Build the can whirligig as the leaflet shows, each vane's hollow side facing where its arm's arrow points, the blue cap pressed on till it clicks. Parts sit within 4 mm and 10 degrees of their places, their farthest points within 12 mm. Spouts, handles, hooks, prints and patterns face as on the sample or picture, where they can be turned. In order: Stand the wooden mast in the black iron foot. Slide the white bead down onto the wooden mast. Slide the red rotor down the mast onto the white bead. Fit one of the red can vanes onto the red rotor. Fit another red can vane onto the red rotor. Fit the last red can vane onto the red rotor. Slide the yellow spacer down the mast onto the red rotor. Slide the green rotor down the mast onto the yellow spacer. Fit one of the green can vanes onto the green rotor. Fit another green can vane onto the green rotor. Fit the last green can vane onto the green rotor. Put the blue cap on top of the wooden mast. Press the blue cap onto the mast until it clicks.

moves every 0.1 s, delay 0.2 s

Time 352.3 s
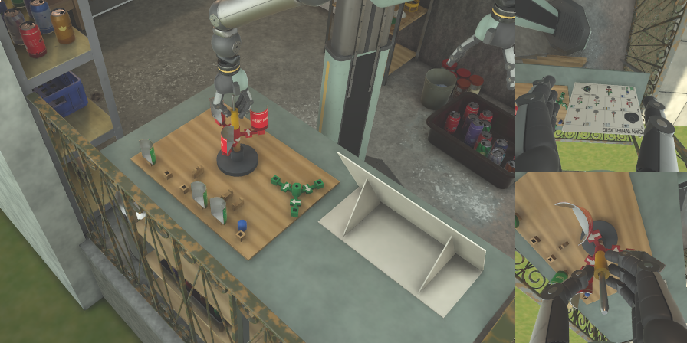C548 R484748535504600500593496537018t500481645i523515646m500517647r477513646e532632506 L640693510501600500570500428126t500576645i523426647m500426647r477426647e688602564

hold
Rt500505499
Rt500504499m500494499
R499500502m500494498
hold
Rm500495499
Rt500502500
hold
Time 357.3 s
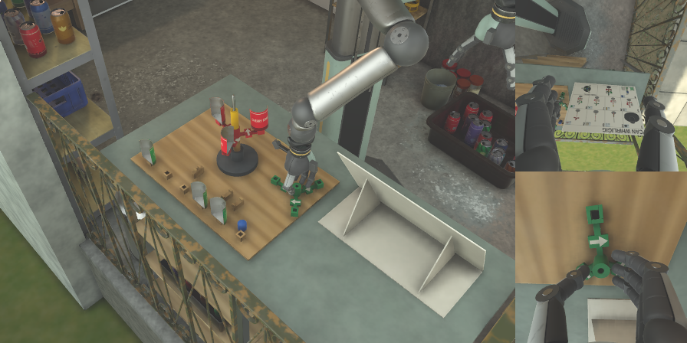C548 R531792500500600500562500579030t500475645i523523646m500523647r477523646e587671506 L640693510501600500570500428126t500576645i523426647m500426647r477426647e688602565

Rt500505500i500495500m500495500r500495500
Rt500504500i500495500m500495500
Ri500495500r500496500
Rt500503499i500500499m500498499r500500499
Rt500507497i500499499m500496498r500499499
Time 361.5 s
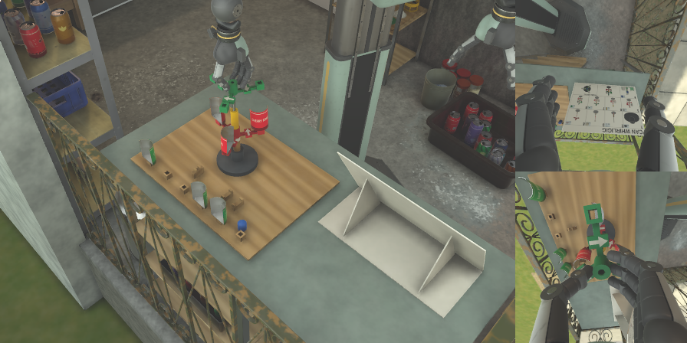C548 R484723535502600499576499565023t500480645i523518646m500520647r477517646e543619508 L640693510501600500570500428126t500576645i523426647m500426647r477426647e688603565

Rm500493498
hold
Rt500505499
hold
R500502502
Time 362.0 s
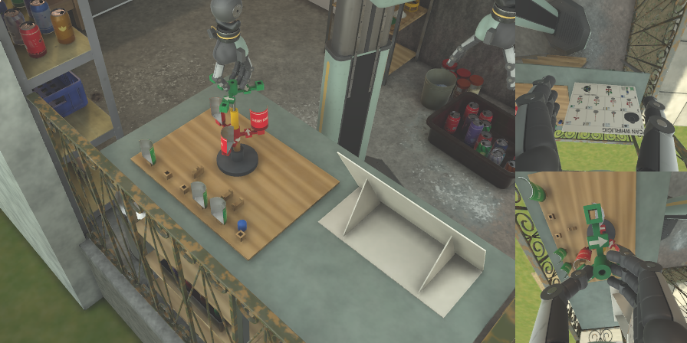C548 R484723535502600499576499565022t500481645i523517646m500520647r477516646e543619508 L640693510501600500570500428126t500576645i523426647m500426647r477426647e688603565

R501504502
R501505502t500504499m500494499
R501505501t500503499r500501500
R501505501i500501500
R501507502t500502499m500494498
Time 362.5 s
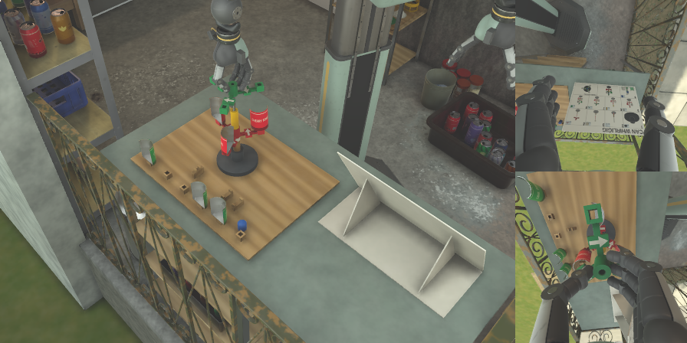C548 R484725535502600499576499565022t500481645i523517646m500521647r477516646e542620507 L640693510501600500570500428126t500576645i523426647m500426647r477426647e688603565

R501512502
R501517501
R501520501t500504499
R501520502t500505499i500499500m500494498r500499500
R501515501
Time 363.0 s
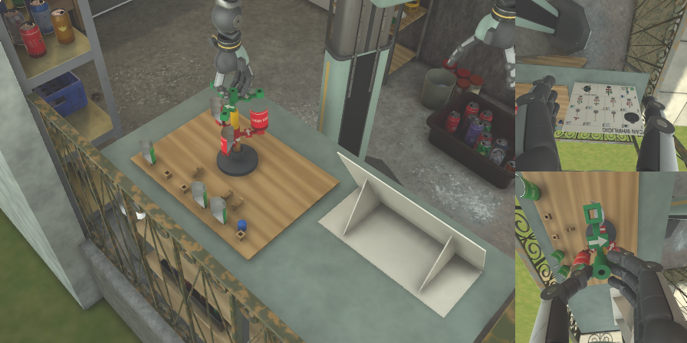C548 R484731535502600500576499565023t500480645i523517646m500520647r477517646e540623506 L640693510501600500570500428126t500576645i523426647m500426647r477426647e688603565

R501509501m500493498
R501503502m500494498
R501500502t500503499r500501500
Ri500501501m500495499
Rt500502499
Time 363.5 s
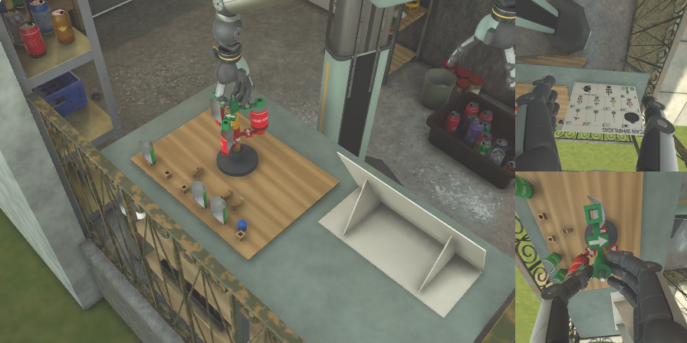C548 R484739535502600500576499565022t500481645i523517646m500521647r477516646e538628505 L640693510501600500570500428126t500576645i523426647m500426647r477426647e688603565

Rm500496499
R500499501t500501500i500499500m500498500
R500500501t500500501i500499499m500500499
Rt500499500i500500499m500501500
R501497502i500501500r500501500
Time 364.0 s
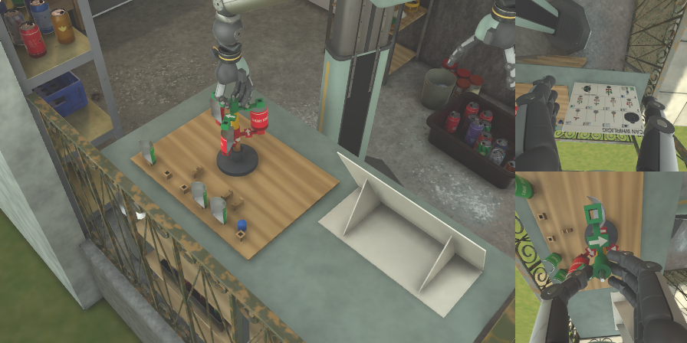C548 R484739535502600499576499565023t500480645i523518646m500521647r477517646e538628505 L640693510501600500570500428126t500576645i523426647m500426647r477426647e688603565

R501492502t500499500i500502500m500501500r500502500
R500485502t500497500i500504500m500503500r500504500
R496476501t500493499i500508500m500506499r500507500
R488471501t500491499i500510500m500508499r500510500
R472476502i500508501m500505500
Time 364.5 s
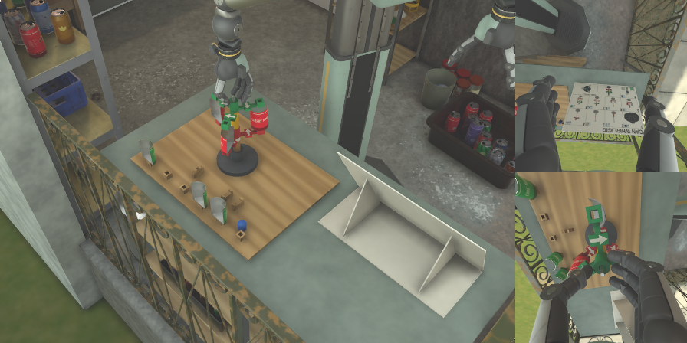C548 R484734535502600499576499565029t500478646i523520646m500524647r477520646e539626506 L640693510501600501570500428126t500576645i523426647m500426647r477426647e688603565

R457487501500499500500m500502500
R449501501500498500500t500498500
R450513501500498501500r500501501
R454523502
R459529502500498501500
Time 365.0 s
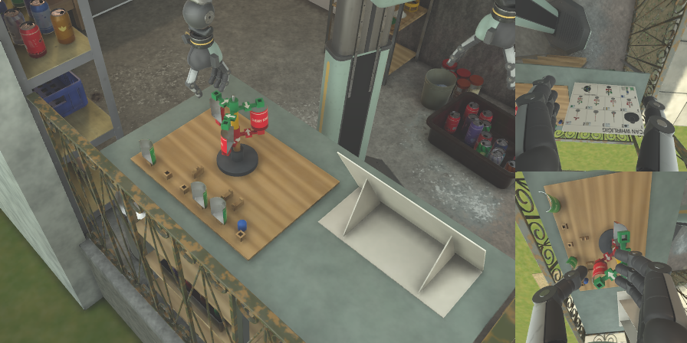C548 R464728535502600500575499566042t500470645i523529647m500529647r477528646e527623510 L640693510501600500570500428126t500576645i523426647m500426647r477426647e688603565

R462533502
R463535502499498501500
R462535502499498502500
R460535502
R461534502499498501500
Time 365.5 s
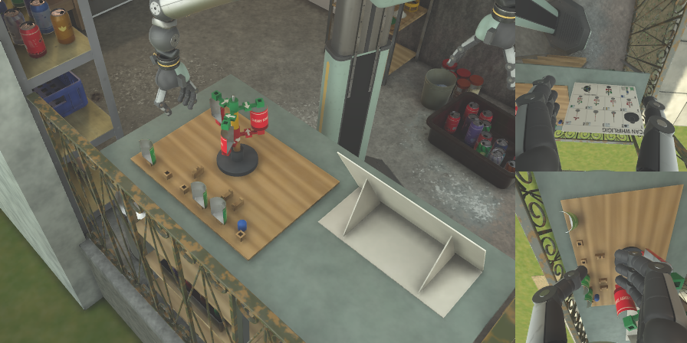C548 R441746535501600500573499569042t500470645i523529647m500529647r477529647e505635518 L640693510501600500570500428126t500576645i523426647m500426647r477426647e689603565

R463534502500498501500
R469535501
R477533501499499502500
R487525501
R496516501
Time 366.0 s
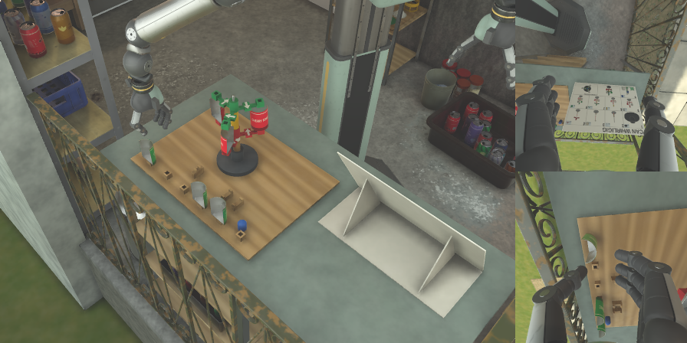C548 R422766535501600500571499571042t500470645i523529647m500529647r477529647e486650534 L639693510501600500570500428126t500576645i523426647m500426647r477426647e689603565

R501507500
R502501501500500500500
hold
hold
hold
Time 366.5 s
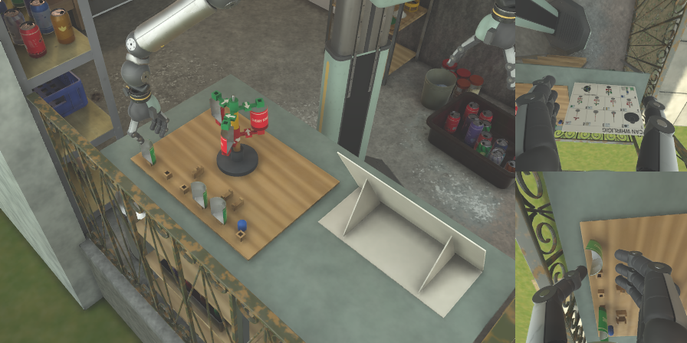C548 R419772535500600500570500571042t500470645i523529647m500529647r477529647e482655541 L640693510501600501570500428126t500576645i523426647m500426647r477426647e689603565

R501503503t500503500i500496500m500496500r500496500
R501508503t500505500i500495500m500495500r500494500
R501514503i500495500m500495500r500494500e492504512
R501520502t500504500i500495500m500495500r500494500e492506517
R502523501t500504500i500495500m500495500r500494500e490510519
